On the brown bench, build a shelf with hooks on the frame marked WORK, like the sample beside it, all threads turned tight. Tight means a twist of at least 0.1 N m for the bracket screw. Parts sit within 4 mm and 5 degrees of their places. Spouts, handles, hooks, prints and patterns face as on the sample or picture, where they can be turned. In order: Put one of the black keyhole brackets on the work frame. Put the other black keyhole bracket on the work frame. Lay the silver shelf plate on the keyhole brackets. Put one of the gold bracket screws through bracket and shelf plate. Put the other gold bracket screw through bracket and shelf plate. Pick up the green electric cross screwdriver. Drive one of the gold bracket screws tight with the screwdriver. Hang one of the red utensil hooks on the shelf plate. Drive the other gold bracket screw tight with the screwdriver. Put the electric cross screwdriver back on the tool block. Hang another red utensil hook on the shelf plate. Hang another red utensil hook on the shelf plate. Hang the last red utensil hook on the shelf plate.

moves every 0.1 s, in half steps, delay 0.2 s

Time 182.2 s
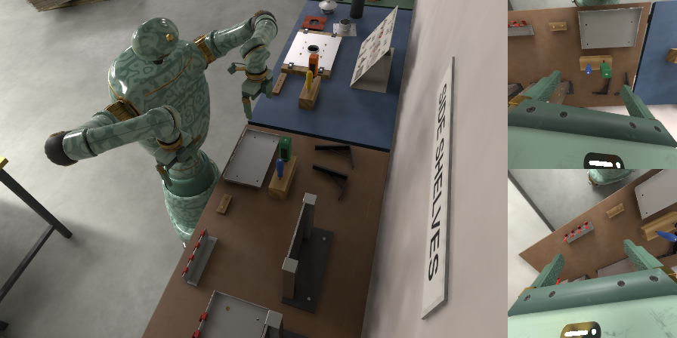C552 R426717418499600501559500581110e355673410 L487710478500600499558501581110e495675548

hold
R500498503 L498500501
R504496505502500499500
R511494509503502495500
R520490517507504489500e501496502 L500498500
R527486527510504487500e504492505
R534480534513506484500e505490506
R543472542517510480500e507492505
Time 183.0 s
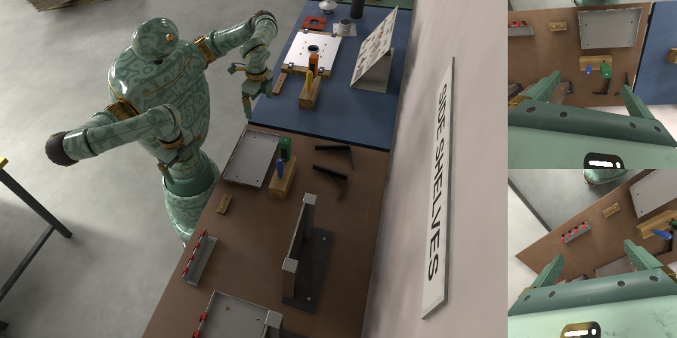C552 R429715421504600504560494580110e356672410 L487710477500600499558501581110e495675548

R550464550522512476500e505490506
R556456560527512473500e508490506
R559444570532516470500e508490506
R564430579540520469500e509488508
R568416587548522470500e511486509
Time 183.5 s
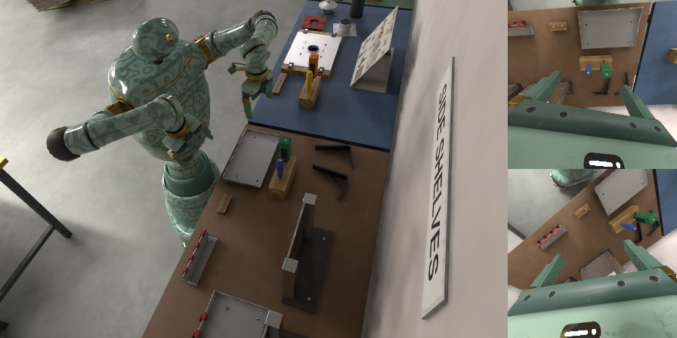C552 R442706434525595521564468570110e359669412 L487710477500600499558501581110e495675548

R567402592555524469500e513486510
R566384594562526471500e512486511
R560366593572528474500e513484513
R556348589580528477500e513484513
R548334579590528482500e513484513
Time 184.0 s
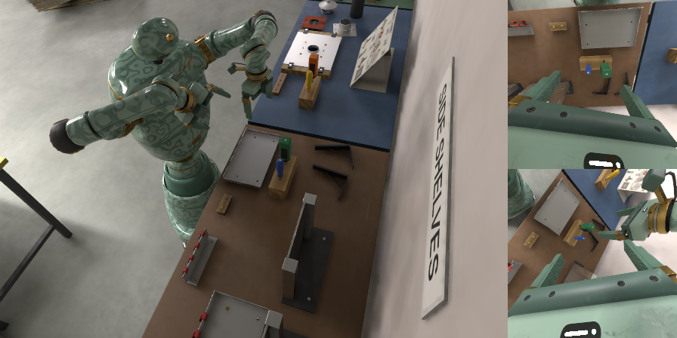C552 R460681457554567551562427529110e362665415 L487710477500600499558501581110e495675548

R541326567598526486500e514486514
R534320550603524492500e514486514
R526320528609522500500e514486514
R519326507616518504500e516484516
R517342489619516508500
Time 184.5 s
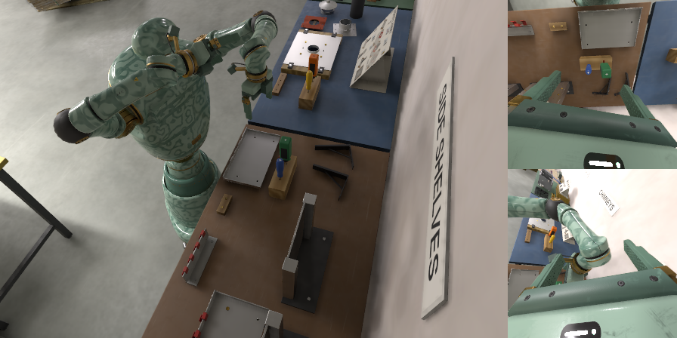C552 R472637474575507566552431449110e366659420 L487710477500600499558501581110e495675548

R514362470618514513500
R514386457619510518500
R513412447619506520500
R515442443617506522500e521490516
R513470444614506524500e521490516
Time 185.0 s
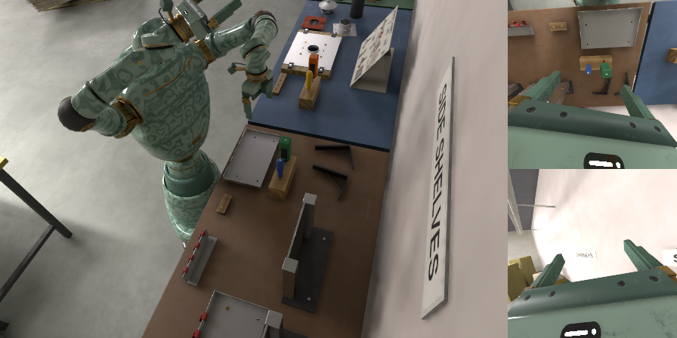C552 R477601468585461534545521413110e370654426 L487710477500600499558501581110e495675548

R516498450610506528500e520488517
R513520463603506529500e517486520
R508540475597506531500e515488521
R504554486588508533500e514488522
R499562496579510532500e512488524
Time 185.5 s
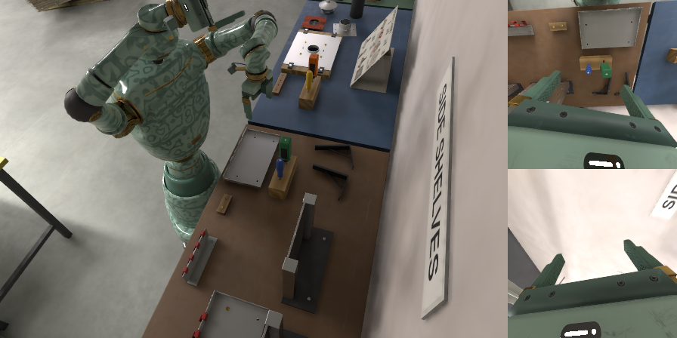C552 R481599456595471491526593473110e375651431 L487710477500600499558501581110e495675548

R491564508571512532500e511486522
R486566517562512534500e510488521
R480564522554510533500e511490519
R477560525547510531500e510492518
R475554526540510529500e509492516
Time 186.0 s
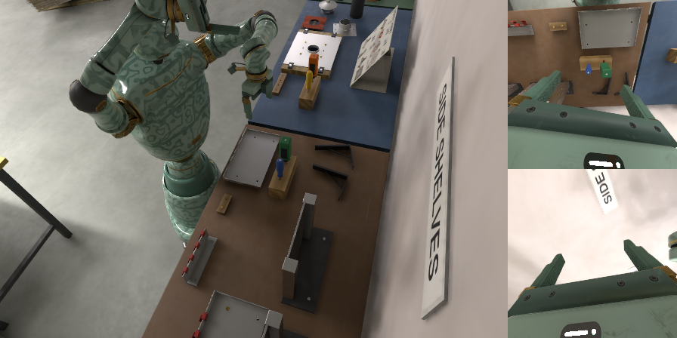C552 R479615457596513475497593538110e377648436 L487710477500600499558501581110e495675548

R475546526532510525500e507492515
R474540525525508523500e509494514
R475532521521506522500e507496512
R480526517517506517500e506496510
R483520514512504514500e505496509
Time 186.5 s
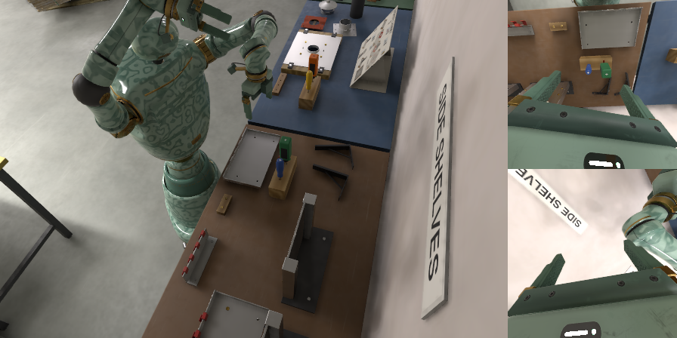C552 R473628463587542476482574565110e379647439 L487710478500600499558501581110e495675548

R486512512508504509500e502498506
R492506506504502505500
hold
hold
hold
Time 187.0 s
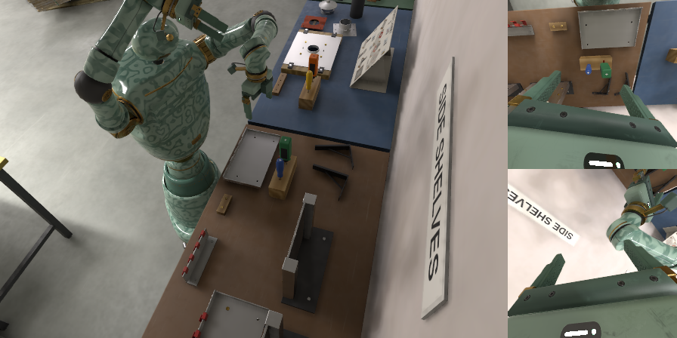C552 R470632466582552478478566572110e380646440 L487710478500600499558501581110e495675548

hold
hold
hold
R498498501
R497498503
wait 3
L507510512499504498460
L518520524499508498460
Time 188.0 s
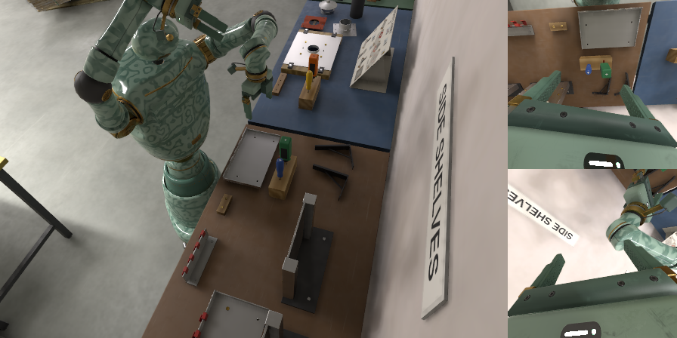C552 R469632466582552478478566572110e380646440 L487710477500600499558501581110e495675548

L533536540496512498460
L544548552494516500461
L551558561493518498500
L555562566495520497500
L554562567495522497500e534574578
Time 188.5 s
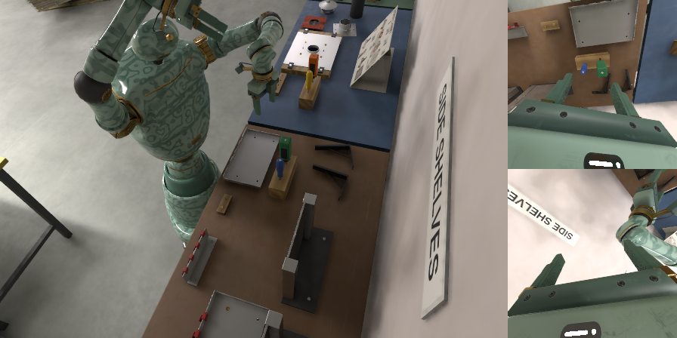C552 R469632466582552478478566572110e380646440 L495719487501600495566503575067e504685561

L554562567495522497500
L557564567495522497500
L557564567495520497500
L555562569495520497500
L554562567493522495500
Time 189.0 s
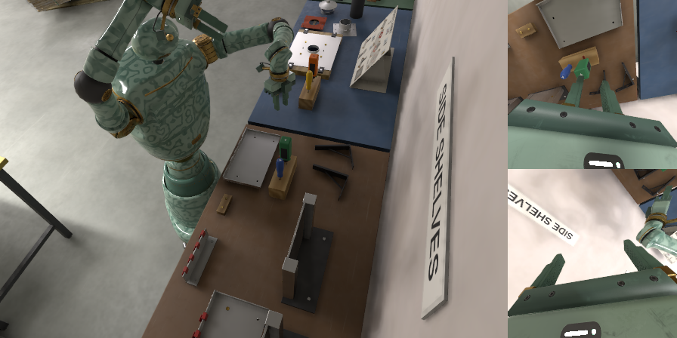C552 R469632466582552478478566572110e379646440 L510736504502599489580505560031e510704582

L555562566493522495500
L557562567495522497500
L555562569493522498500
L554564567493522498500
L554562567493520495500
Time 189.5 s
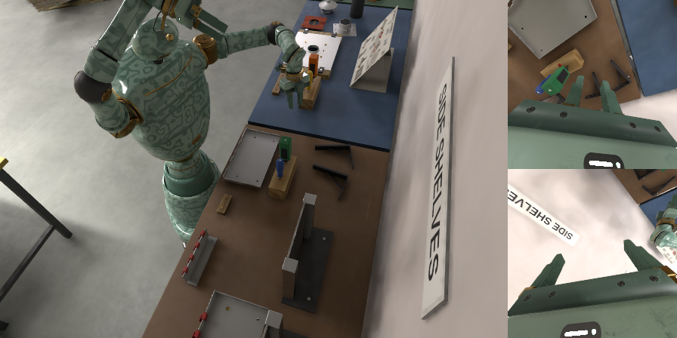C552 R469632466582552478478566572110e379646440 L526753522503598482590505543031e506718602

L555562566493522495500
L555562566493522495500
L555562566493522495500
L555562569493522495500
L554562567493522495500
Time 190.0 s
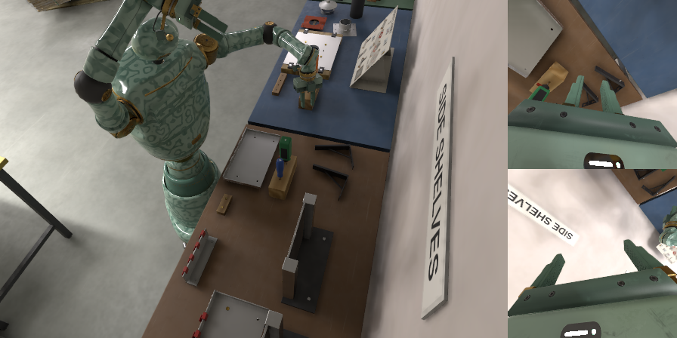C552 R469632466582552478478566572110e379646440 L541770540502597475597505524031e499725614

L555560566492522496500
L555560566493522498500
L551558561495520497500
L546552555493518495500
L535538541495514497500
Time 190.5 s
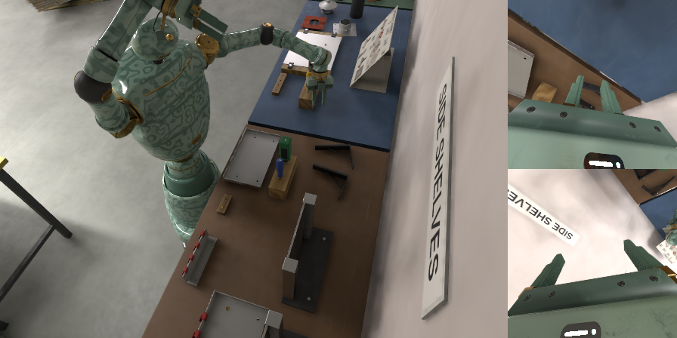C552 R469632466582552478478566572110e379646440 L556787558498595469600503504031e497729616

L523526528497510497500
L509512511
L503502503
hold
hold
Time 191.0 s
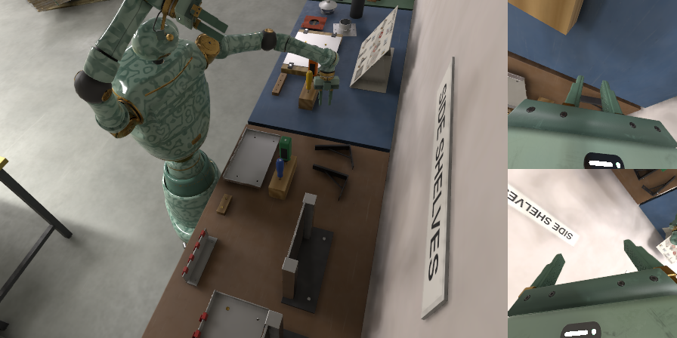C552 R469632466582552478478566572110e380646440 L563795566498594466600501495031e498733613

hold
hold
L499498498
hold
hold
L500498500
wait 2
B501499498
B504497492
B509494483
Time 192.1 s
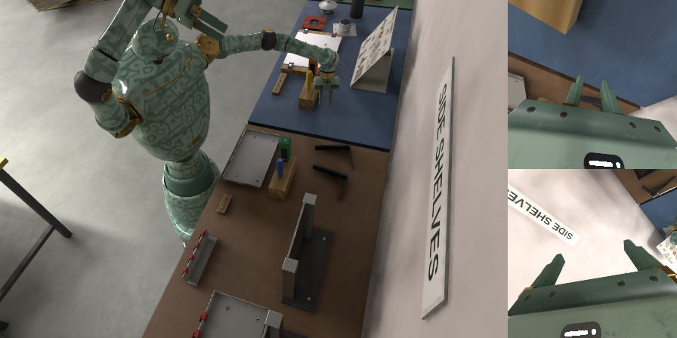C552 R469632466582552478478566572110e379646440 L563795566498594466600500495031e498733613

B514491475
B517487467
B520484460
B523483455
B525482451
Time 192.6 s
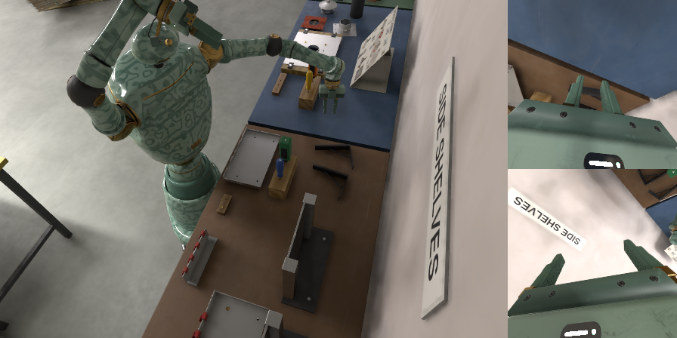C552 R466632451580552470484566573110e372646432 L567795543495594466599501486031e508733592

B526480449
B527480449
B526481451
B524482453
B521483458
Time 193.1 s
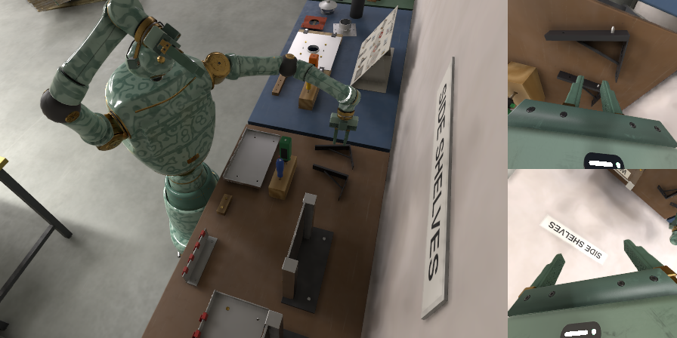C552 R453632421573552456498566575110e358646419 L570795492489594468595501468031e521733551

B519486464
B515489471
B511492478
B506495487
hold
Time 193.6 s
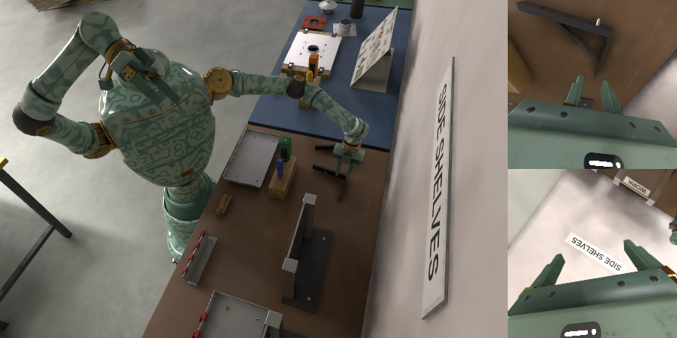C552 R440632400567552447508566575110e347646412 L565795455485594470590501456031e525733523

hold
hold
hold
hold
hold
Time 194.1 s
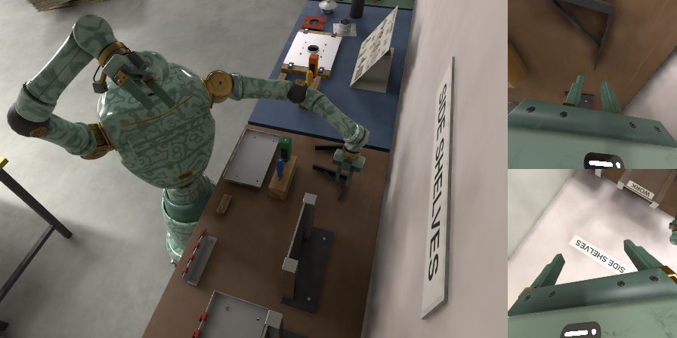C552 R439632399566552446509566574110e346646412 L565795452484594470589500455031e525733521

hold
hold
hold
L498510501
L498522504
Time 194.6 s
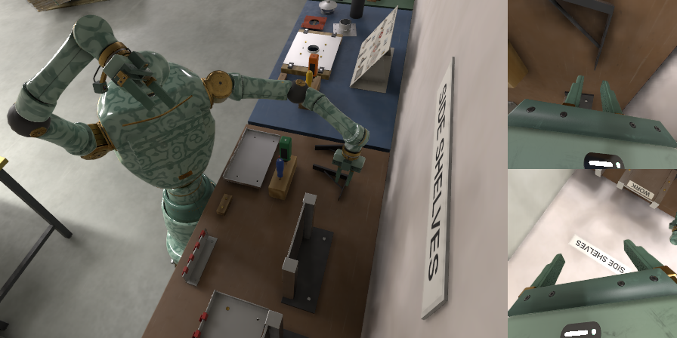C552 R439632399566552446509566574110e346646412 L565795452484594470589500455031e525733521

L498532507
L498532507
L498522504
L498510501
hold
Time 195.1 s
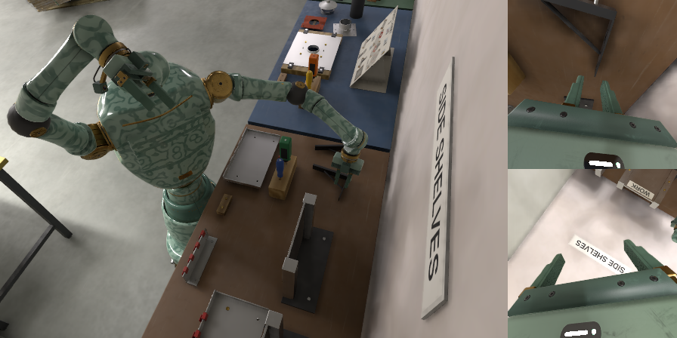C552 R439632399566552446509566574110e346646412 L564801453484594470589501455031e524735521

hold
hold
R507514505497496500460e503510485 L502512496500498500500
R515534508494492500460e504520468 L504526492500498500490
R526558509492488499460e504530458 L503544487
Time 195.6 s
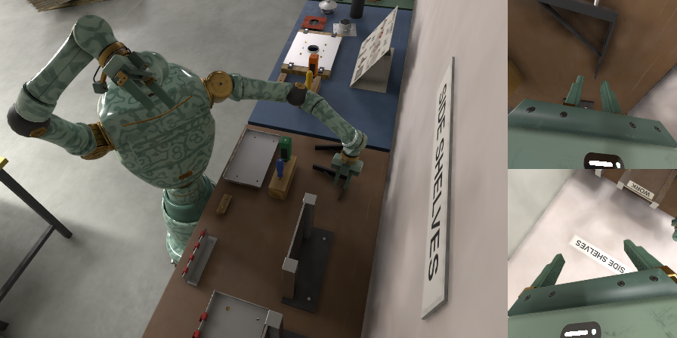C552 R439633399567552446508567574104e346647411 L564803453484594470589500455031e524736520

R536578514490482501486e501534455 L503554485500500497500
R542592519487480500500 L500554487
R545598522486480499500 L498542491
R545600522486480499500 L499526496
R545600522487482500500 L500510497500498500478
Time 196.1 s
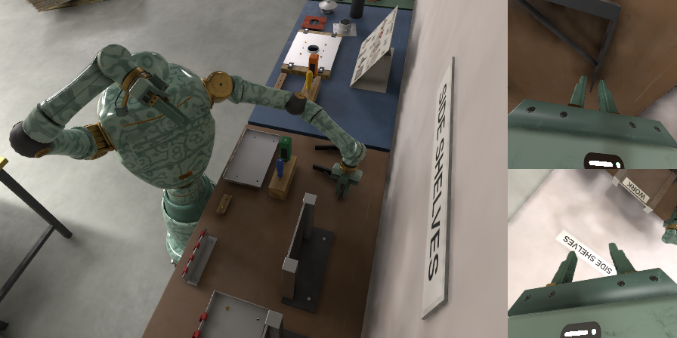C552 R449654403575546452498574567060e348656399 L565816449485594470589500455021e522742513

R545600522489484499500
R543600524487484497500
R543600524489484496500
R542600525488486495500
R540600529488488495500
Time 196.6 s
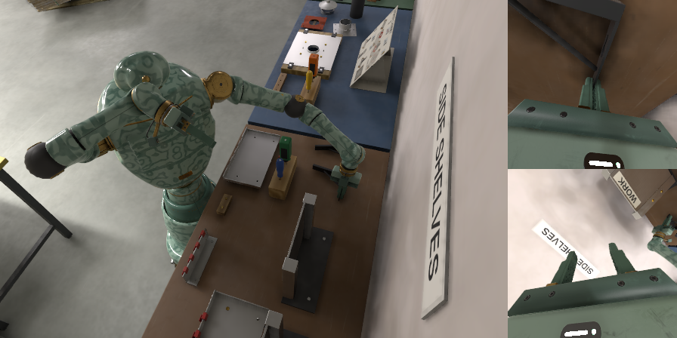C552 R461681409582539459490582557060e356667391 L565817449485594470590500456002e522743512

R540600532488488495500
R538598533486488493500
R535598536486488493500 L498496501
R535594539488488492500 L498484501
R532588538488488492500 L497466500
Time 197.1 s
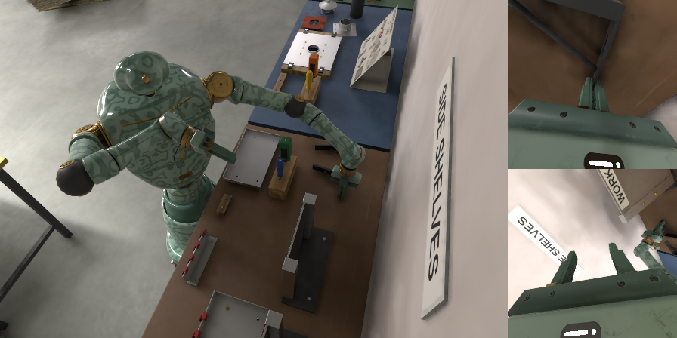C552 R471708417588530464489588545060e372681387 L565817449485594470590500456002e522743513

R526572531489490493500 L495440494502498499500
R516554523492492494500 L490418485503494500500
R509530514 L481408471507488502500
R502512506 L472408458508480504500
L468410449510478502500
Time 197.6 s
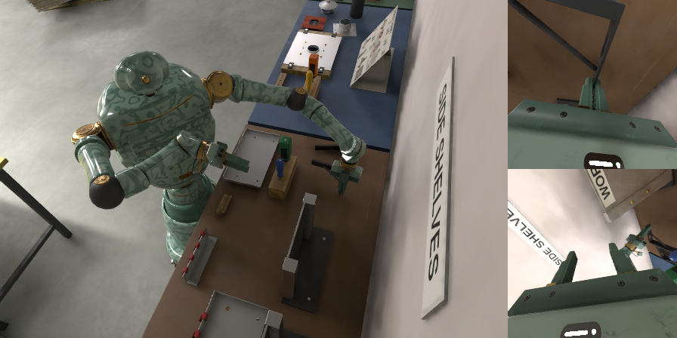C552 R478726425593522469491592537060e383696386 L563801446487595471592501461003e524736517

L468412446511478501500
L471412446511476501500
L472410445514476501500
L473410447514476501500e503458438
L474412444516476500500
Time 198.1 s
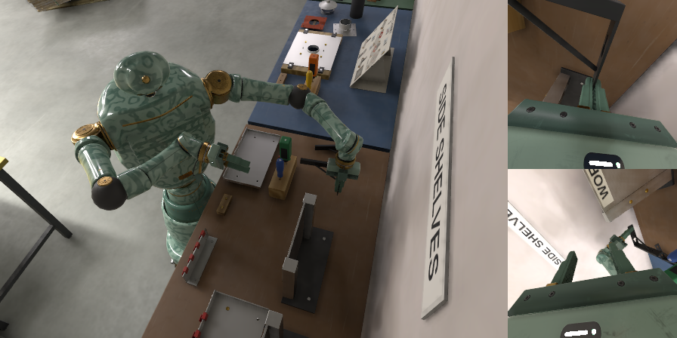C552 R478726425593522469490592538060e384696386 L555777432491597478598505482003e526729508

L472412445516474497500
L468414446517474496500
L461416447517472496500
L452420449517470496500
L445428453517470496500
